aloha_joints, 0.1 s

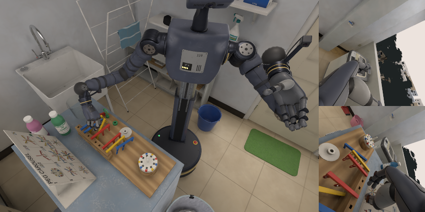R joints -10 34 37 100 72 -85 -92, 408 -488 172, 36 -17 -92, 45 89 1, 20, tips 15 29 124, 24 64 126, 6 65 125, -10 40 66, -21 39 60. L joints 57 41 -12 139 28 -103 145, 515 246 657, 85 -52 4, -50 -80 34, 96, tips 15 12 123, 21 -106 124, 4 -106 125, -13 -107 122, -28 -104 102. Torso joints 918. Base. Camera 876 -25 1003, -64 -12 -76, -21 98 2
[0.993, 0.723, -0.214, 2.423, 0.493, -1.793, 2.530, 1.00, 0.015, 0.012, 0.123, 0.021, -0.106, 0.124, 0.004, -0.106, 0.125, -0.013, -0.107, 0.122, -0.028, -0.104, 0.102, -0.180, 0.587, 0.648, 1.739, 1.260, -1.488, -1.599, 0.21, 0.015, 0.029, 0.124, 0.024, 0.064, 0.126, 0.006, 0.065, 0.125, -0.010, 0.040, 0.066, -0.021, 0.039, 0.060, 0.918, 0.000, 0.000, 0.000]

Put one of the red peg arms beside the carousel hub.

[0.994, 0.723, -0.214, 2.423, 0.493, -1.794, 2.530, 1.00, 0.015, 0.012, 0.123, 0.021, -0.106, 0.124, 0.004, -0.106, 0.125, -0.013, -0.107, 0.122, -0.028, -0.104, 0.102, -0.183, 0.593, 0.654, 1.735, 1.263, -1.501, -1.597, 0.21, 0.015, 0.029, 0.124, 0.024, 0.065, 0.126, 0.006, 0.064, 0.125, -0.010, 0.041, 0.066, -0.021, 0.039, 0.060, 0.918, 0.000, 0.000, 0.000]
